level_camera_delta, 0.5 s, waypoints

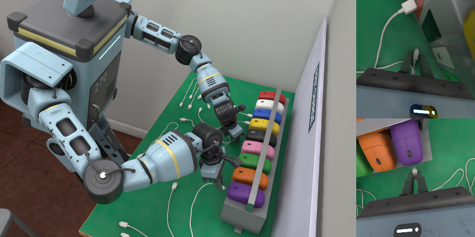R 159 789 548, 29 95 -12, -38 0 -92, 11. L 278 901 873, 37 91 20, 47 0 -88, 22. Base. Camera 917, 2 67 74, 100 -3 0

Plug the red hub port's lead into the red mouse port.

R516500494500499500489 L500500500500500500478 B500500499
